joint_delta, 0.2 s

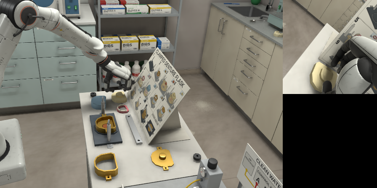R joints -32 33 96 -58 37 68, 676 297 42, -2 -3 -100, 99 -15 -1, 26, tips 23 33 154, 23 99 156, 9 62 106, -14 57 94, -30 55 84. Torso joints 522. Base. Camera 225 -909 824, 37 77 -52, 91 -40 6

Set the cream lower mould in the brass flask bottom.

R505503509495461514499t500499500i500500500m500500499r500500500l501500500 B500500500
